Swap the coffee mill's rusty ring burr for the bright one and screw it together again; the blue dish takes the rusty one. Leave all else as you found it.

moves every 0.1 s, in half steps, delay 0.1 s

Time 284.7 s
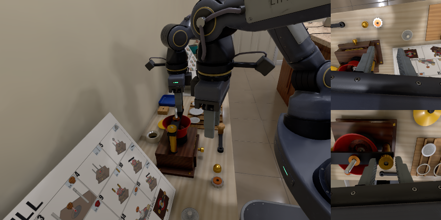C530 R506582390500600500524500597035e577503416 L522568337500600500456500410042e579493286

R503498500500616500500
R501500501500616500500
R501500501501614501500
R503498500501616501500
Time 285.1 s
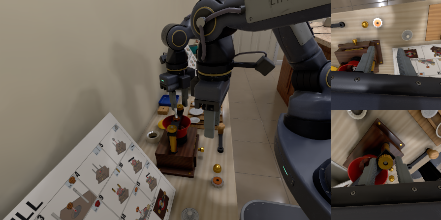C530 R506582391500600500589500546035e578502411 L522568337500600500456500410042e579493286

R503498500500614500500
R501498501500616500500
R501500501500608500500
R503500500500570500500
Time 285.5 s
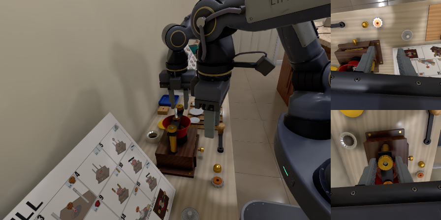C530 R506582391500600500594500466035e580501404 L522568337500600500456500410042e579493286

R503498500500528500500
hold
R503498500499500501482
hold
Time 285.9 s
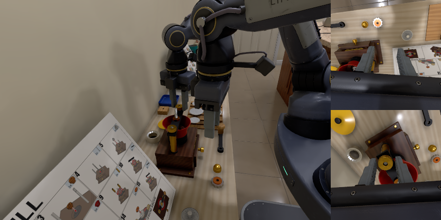C530 R506582391500600500578500438035e580501402 L522568337500600500456500410042e579493286

hold
hold
hold
hold
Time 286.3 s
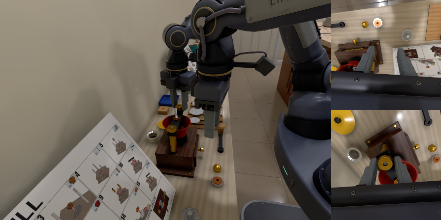C530 R506582391500600500578500438026e580500402 L522568337500600500456500410042e579493286

R503498500500492500500
R503498500500452500500
R503498500500410500500
R503498500500388500500
